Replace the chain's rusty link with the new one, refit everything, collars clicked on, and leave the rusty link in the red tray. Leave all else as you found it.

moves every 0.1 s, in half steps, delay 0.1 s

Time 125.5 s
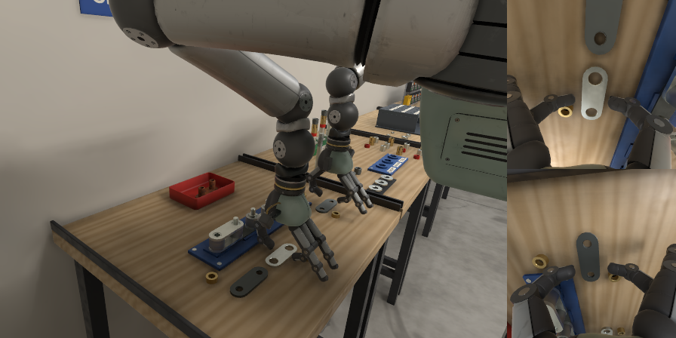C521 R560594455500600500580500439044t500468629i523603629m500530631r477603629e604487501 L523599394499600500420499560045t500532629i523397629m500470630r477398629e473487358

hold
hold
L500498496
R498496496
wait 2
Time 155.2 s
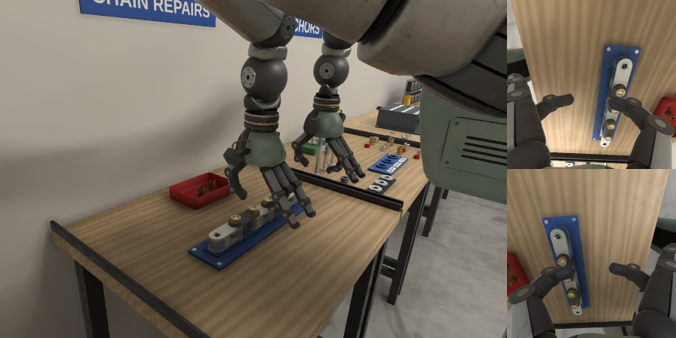C521 R545566439500600500580500440048t500466629i523601631m500532631r477602629e587466491 L507568388500600500420500560048t500534629i523403634m500468631r477398630e470466332

hold
hold
hold
hold
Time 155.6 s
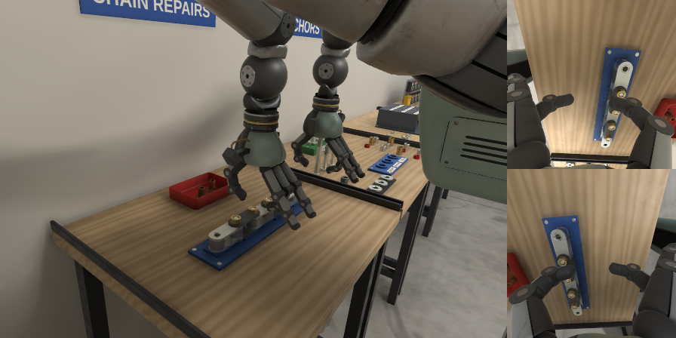C521 R545566439500600500580500440048t500466629i523601630m500532631r477603629e587466491 L507568388500600500420500560048t500534629i523403634m500468631r477398630e470466332

hold
hold
hold
hold
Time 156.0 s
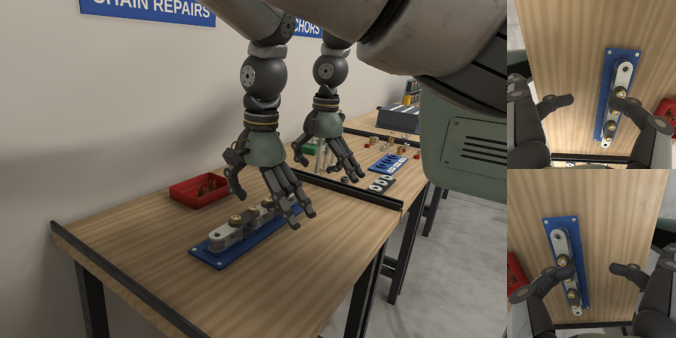C521 R545566439500600500580500440048t500466629i523601630m500532631r477603629e587466491 L507568388500600500420500560048t500534629i523403634m500468631r477398630e470466333

hold
hold
hold
hold
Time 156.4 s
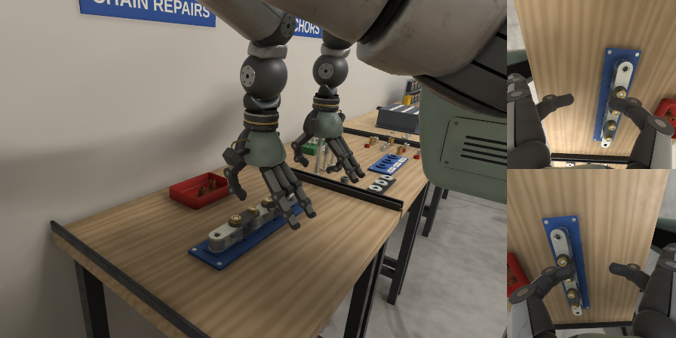C521 R545566439500600500580500440048t500466629i523601630m500532631r477603629e587466491 L507568388500600500420500560048t500534629i523403634m500468631r477398630e470466333

done
